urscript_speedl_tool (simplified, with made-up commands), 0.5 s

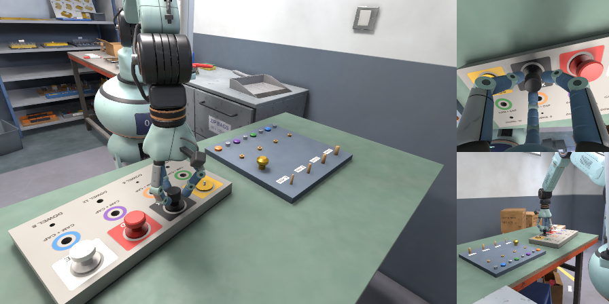R -96 316 412, 0 100 -1, -98 0 -17, 32, tips 0 -24 146, 21 12 146, -20 12 146. Base. Camera 383, 2 47 88, 100 -4 0

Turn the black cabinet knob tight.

speedl(in_tool([0.002, 0.000, 0.001, 0.01, 0.00, -2.15]), a=5)
rq_move(191)
set_thumb([0.000, -0.003, 0.001])
set_index([0.003, 0.002, 0.002])
set_middle([-0.003, 0.000, -0.001])
set_base([0.000, 0.000, 0.000])
